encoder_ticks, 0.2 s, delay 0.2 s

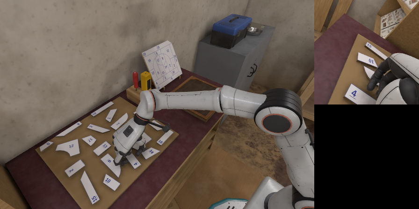R joints -18 32 82 22 68 -106, 631 322 21, -1 -1 -100, 7 100 -1, 21, tips 24 36 155, 24 97 157, 9 62 105, -14 57 94, -30 56 84. Torso joints 408. Base. Camera 240 537 744, 54 -51 -67, -68 -74 1
1844,2417,2975,2294,2827,842,21,24,36,155,24,97,157,9,62,105,-14,57,94,-30,56,84,408,0,0,2048

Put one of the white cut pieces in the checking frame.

1843,2421,2981,2302,2817,838,21,24,36,155,24,96,157,9,62,105,-15,57,94,-30,55,85,408,0,0,2048
